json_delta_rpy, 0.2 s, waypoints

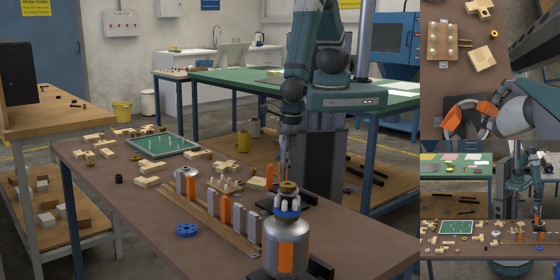R 396 -257 127, 58 -17 -80, -76 22 -60, 11, tips 17 50 121, 23 75 99, 5 77 104. Base. Camera 1526 -570 569, -95 7 -29, 8 100 -2

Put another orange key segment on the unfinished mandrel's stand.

{"arm": {"position": {"x": 1.6, "y": 0.2, "z": -1.5}, "rotation": {"roll": 0.0, "pitch": 0.0, "yaw": 0.1}, "grip": 0.00, "thumb": {"thumb_x": 2.8, "thumb_y": 16.0, "thumb_z": -8.2}, "index": {"index_x": -0.2, "index_y": -4.3, "index_z": -0.4}, "middle": {"middle_x": 0.0, "middle_y": -3.5, "middle_z": -0.5}}, "base": {"forward": -0.1, "left": 0.0, "turn_left": 0.0}}
